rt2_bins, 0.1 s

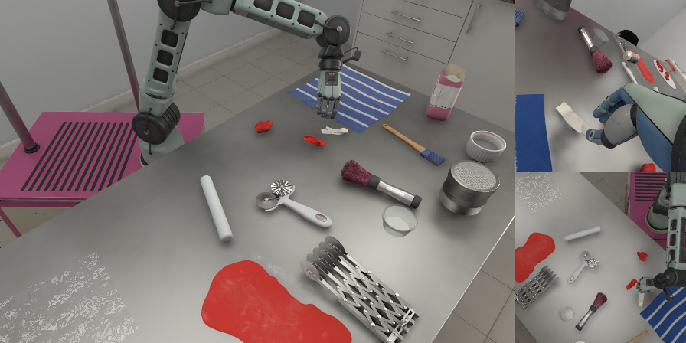R 834 -220 68, 1 4 -100, -5 -100 -4, 19, tips 13 23 105, 17 55 106, 3 56 105, -11 55 102, -23 57 92. Camera 626 -1106 697, -1 71 -71, 100 1 0

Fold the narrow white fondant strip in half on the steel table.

0 128 127 127 128 128 142 193 128 128 128 128 128 128 128 128 128 128 128 128 128 128 128
